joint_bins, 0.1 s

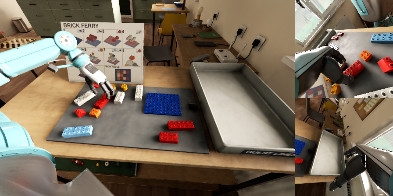R joints 145 34 -80 108 -84 100 -105, 465 -115 350, 0 0 -100, 100 0 0, 96, tips 15 -12 123, 21 106 124, 4 106 125. L joints -25 82 43 103 120 -82 -72, 401 428 60, 0 0 -100, -20 98 0, 55, tips 15 -12 124, 21 -81 125, 4 -82 125. Torso joints 172. Base. Camera 197 45 425, 58 40 -71, 56 -83 0

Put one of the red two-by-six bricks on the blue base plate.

128 128 128 128 128 128 128 255 128 128 128 128 128 128 128 128 128 128 128 127 129 127 129 128 144 128 128 128 128 129 128 128 130 128 128 128 128 128
